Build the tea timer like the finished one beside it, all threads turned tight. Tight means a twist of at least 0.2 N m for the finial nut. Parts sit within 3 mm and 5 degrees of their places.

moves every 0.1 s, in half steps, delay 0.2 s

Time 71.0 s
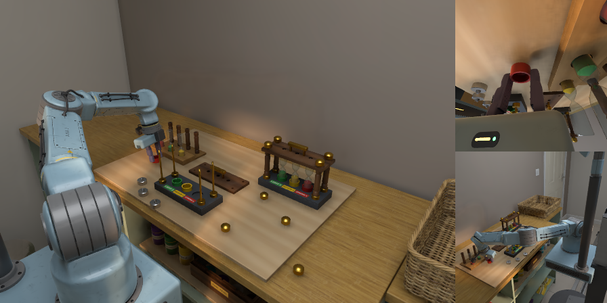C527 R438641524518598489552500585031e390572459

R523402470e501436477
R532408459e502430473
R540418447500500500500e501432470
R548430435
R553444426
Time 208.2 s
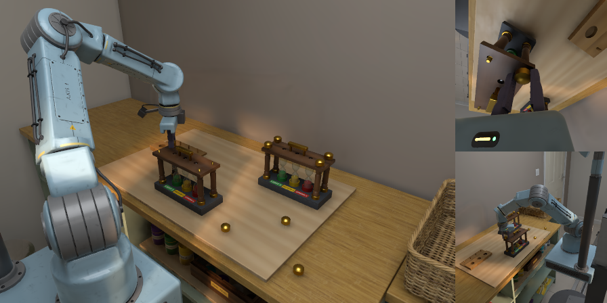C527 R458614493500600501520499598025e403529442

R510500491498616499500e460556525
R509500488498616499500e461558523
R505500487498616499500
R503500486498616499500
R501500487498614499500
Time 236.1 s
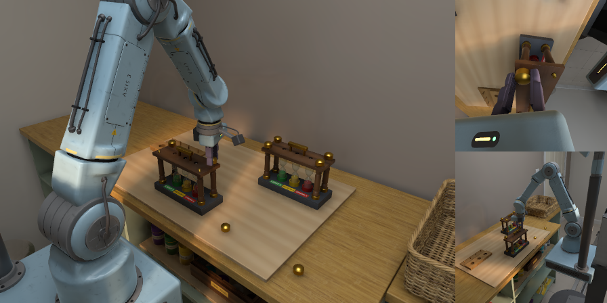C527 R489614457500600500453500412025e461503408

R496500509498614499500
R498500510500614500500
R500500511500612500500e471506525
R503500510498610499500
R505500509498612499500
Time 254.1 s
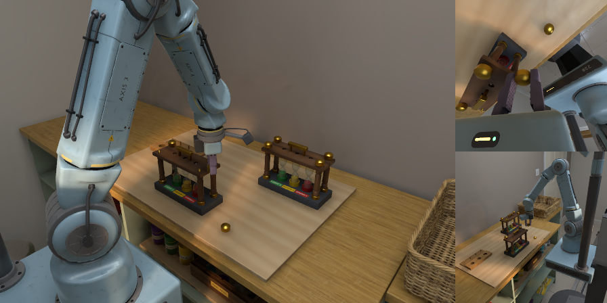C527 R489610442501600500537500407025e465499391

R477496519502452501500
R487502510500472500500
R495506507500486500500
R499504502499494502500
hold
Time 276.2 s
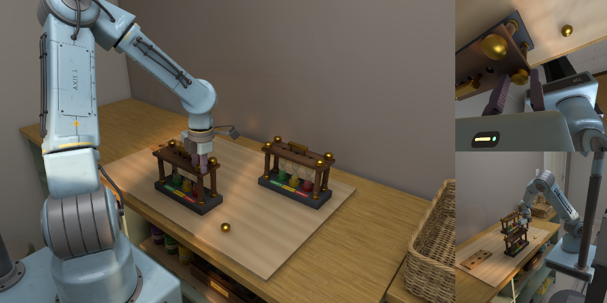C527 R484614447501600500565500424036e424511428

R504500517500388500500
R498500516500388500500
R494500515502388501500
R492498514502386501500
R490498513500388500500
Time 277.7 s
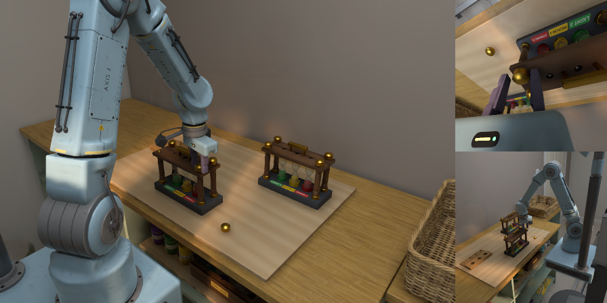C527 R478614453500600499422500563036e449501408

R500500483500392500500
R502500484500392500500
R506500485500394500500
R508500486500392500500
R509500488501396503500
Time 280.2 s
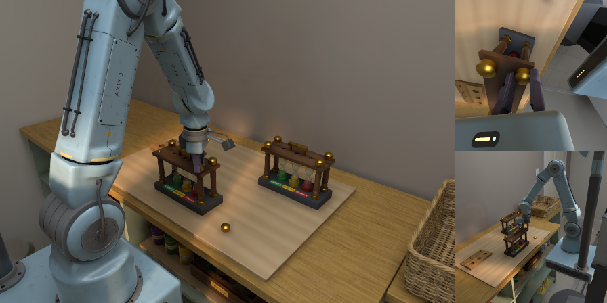C527 R481614447501600500468500405025e458500400

R494502509498610499500
R496502509500608500500
R498502510500612500500
R502502512498610499500
R504502510498612499500
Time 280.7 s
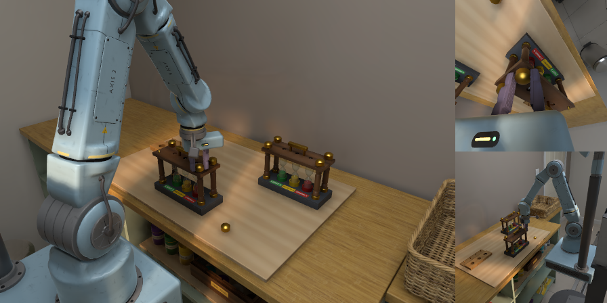C527 R478614449500600500402500479025e453500404

R506502511500614500500
R510502508500616500500
R510502506498614499500
R511502504498616499500
R513502501498616499500
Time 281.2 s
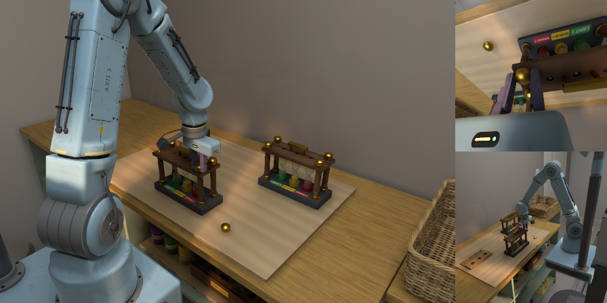C527 R479614453500600500435500576025e449501409

R513502499498618499500
R512502496498618499500
R511502494500616500500
R510502491500616500500
R509502488498616499500e469510524
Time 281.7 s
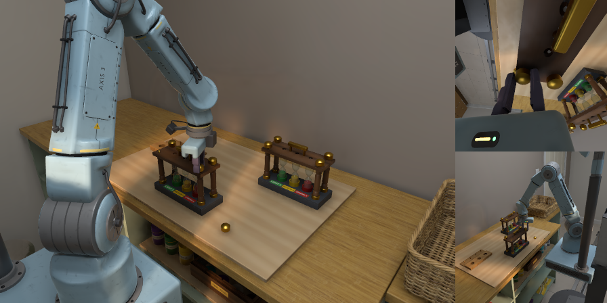C527 R483614453500600500539500592025e444503414

R505502487498616499500e464512526
R503502486500616500500e464512525
R499502487500616500500
R497502486498616499500
R494502487498616499500
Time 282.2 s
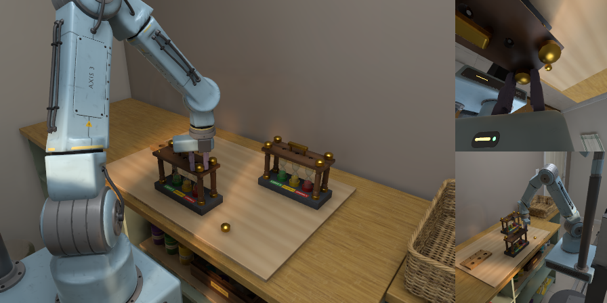C527 R485614450500600501600500496025e433506421

R495502491500584500500
R497502497500534500500
hold
hold
R497502497500538500500
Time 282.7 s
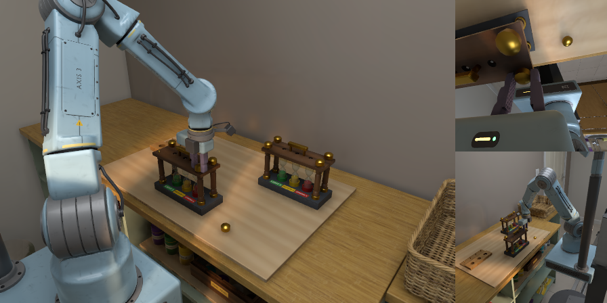C527 R484614448501600501574500433025e426509425

R493502495500578500500
R491502494497592501500e448540544
R493502497497584501500e442552552
R496502500500552500500e460538536
R498502499501520498500
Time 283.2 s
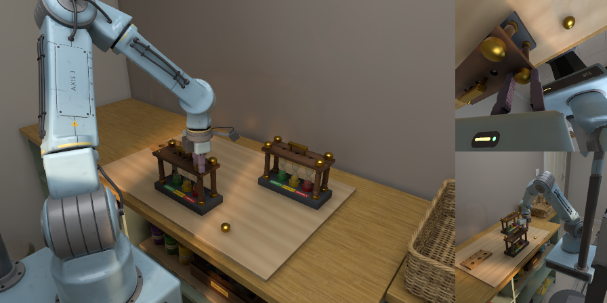C527 R483614447500600500536500407026e419514431

R500502500
hold
R500502500499500502510
R500502500500500500509
hold
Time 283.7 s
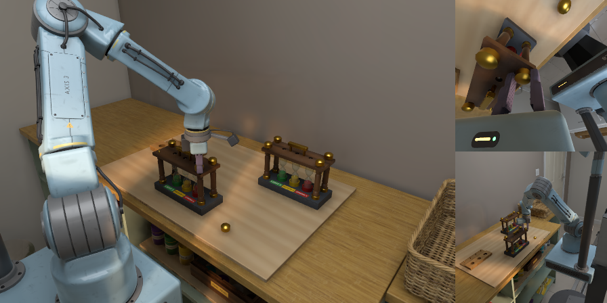C527 R482614447501600500513500401025e414519435

hold
R500500500499498502500
R503498499499484502500e500506506
R505496498500472500500
R503484499501478498500
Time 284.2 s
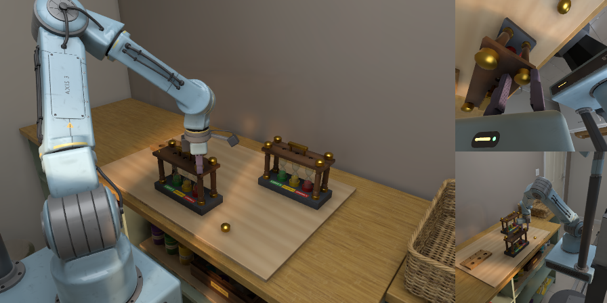C527 R482614447500600500515500401034e414519436

R503472499500490500500
R503468497500480500500
R506468496501460498500
R515472484501436498500
R524478473503414499504
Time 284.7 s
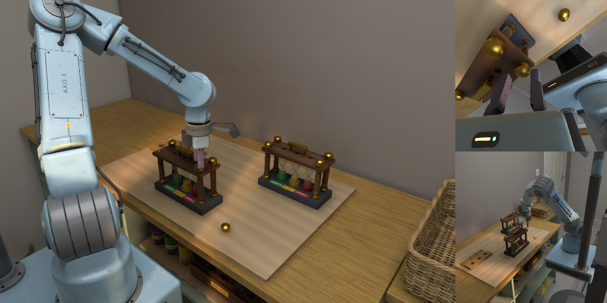C527 R483609447501600500534500406034e414515431

R530494467503406499500
R530508467503404497500
R528522473504404500500
R525530475504406500500
R518536481504410500500
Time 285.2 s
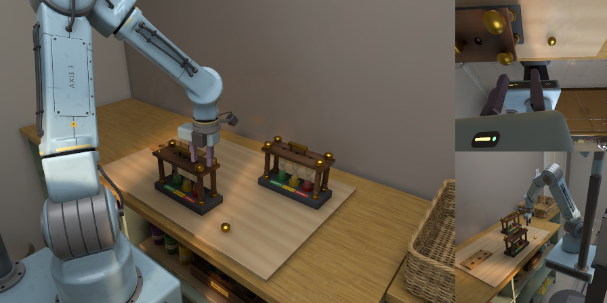C527 R490606439502600504594500466038e433502413

R512538486504412501500
R512540487504412501500
R509542488504410501500
R506546490504406501500
R507546492503406503500
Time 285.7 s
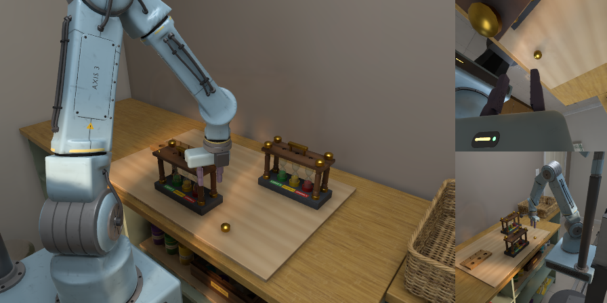C527 R494617434496600506587500548038e450503412

R505548493503404503500
R505550493501402503500
R502546494501406503500
R501546496500408504500
R501540496501420503500
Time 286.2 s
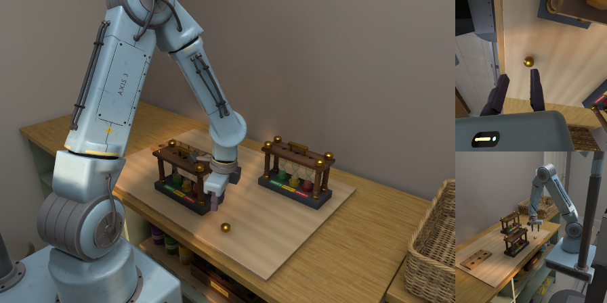C527 R496630432490599501515500599038e466509416

R501532498499438502500
R499522497499456502500
R500512500500474500500
R499506497500488500500
hold
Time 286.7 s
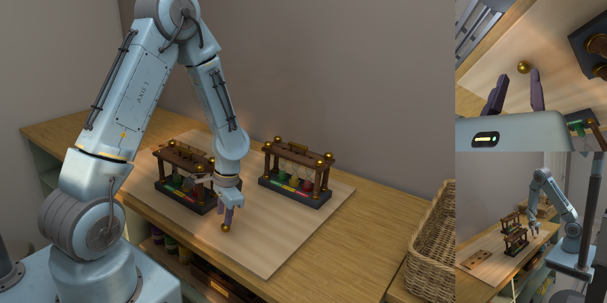C527 R496639431489599494455500589038e473514419

R500500500500500500500
hold
hold
R502506501
R502518501501500498500
R502528501
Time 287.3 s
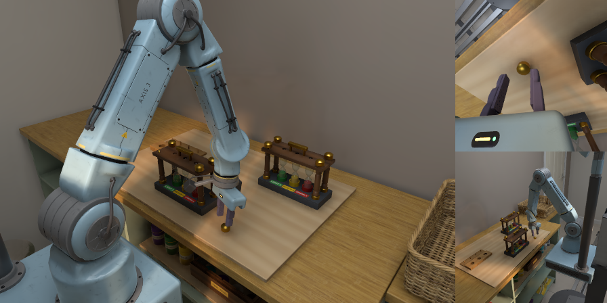C527 R496640431489599494452500588038e474514420

R501534498
R501530498
R501520496500500500462
R501510496
R501504498
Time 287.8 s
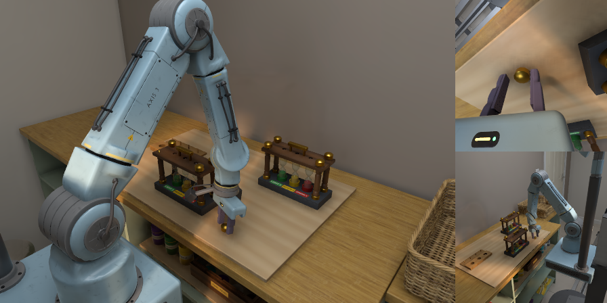C527 R496647431490599494452500588038e479519423

hold
hold
R500488500500490500500
R501468498500476500500
R498444499500452500500
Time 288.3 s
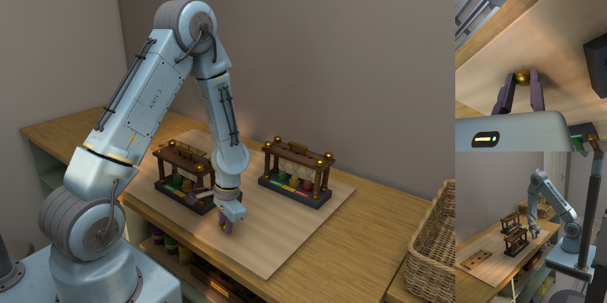C527 R497648431490599494451500587025e479519422

R497426501500426500500
R496414505500408500500
R494408509500398500500
R490410515500398500500
R483410521500396500500
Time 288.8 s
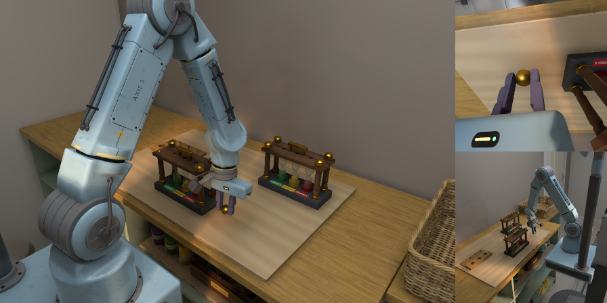C527 R496632431494599490413500550025e469509414

R474416526499398502500
R469420535499396502500
R461430545500396500500
R452444550500398500500
R447456558500398500500
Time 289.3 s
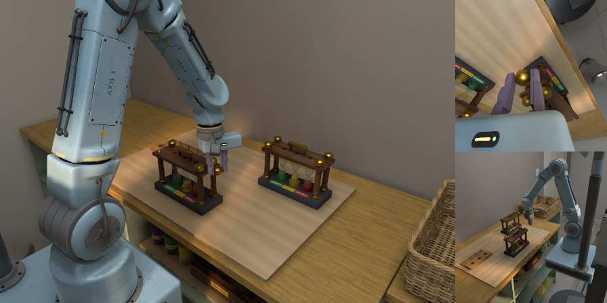C527 R490608438506599489411500454025e455498397

R440470564500398500500
R436486569501396503500
R436500569501398503500
R436510569500398500500
R435520567500398500500
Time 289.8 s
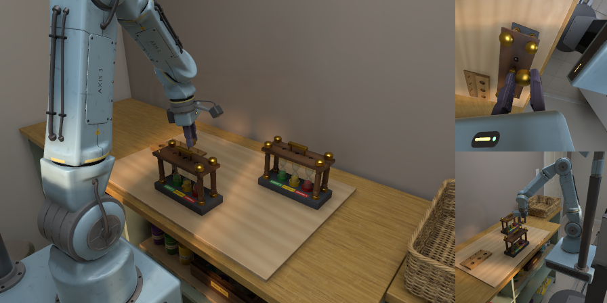C527 R475597454513599499490500401025e448496394

R435528565501398503500
R438534564501398503500e518520552
R449534553501414503500
R464530537502438501500
R481522520502458501500
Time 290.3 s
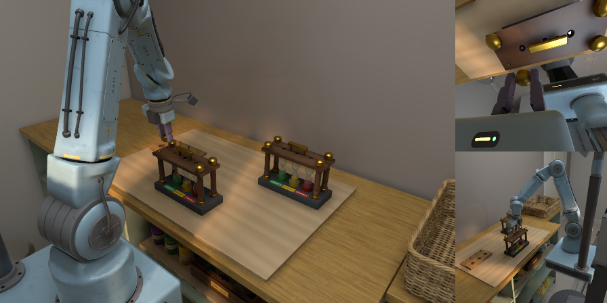C527 R457603472508599509576500436025e451500405

R489514511500478500500
R496506505500490500500
hold
hold
hold
